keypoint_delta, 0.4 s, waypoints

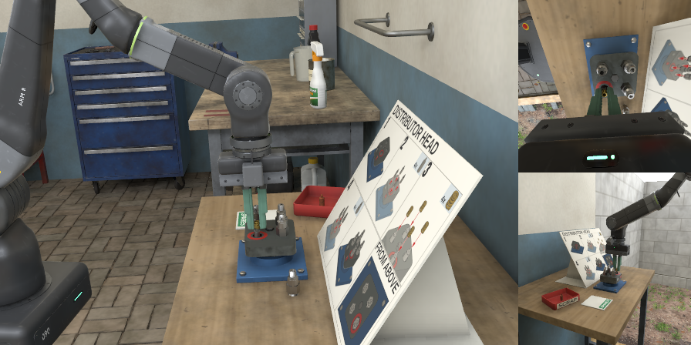R -25 385 903, 1 100 0, 100 -1 0, 9. Base. Camera 475, -2 31 95, 100 5 0

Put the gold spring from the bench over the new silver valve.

R499505500505500500496500500 B500500500
